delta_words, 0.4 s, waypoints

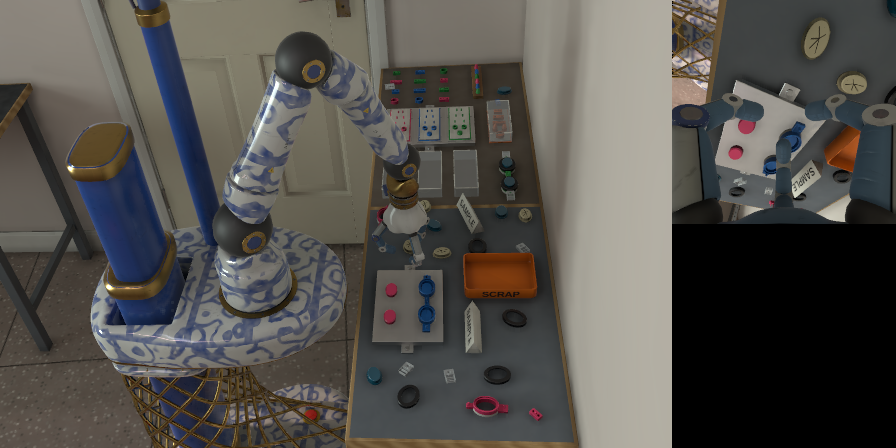R 25 1213 1239, -1 100 -1, 99 0 -17, 47, tips 0 -31 132, 27 16 133, -28 15 133. Base. Camera 2035, -7 67 74, 99 11 0

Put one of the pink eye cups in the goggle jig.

R left 34 down 7 away 155 cw 4 open 1t500500500i500500500m500500500 B500500500
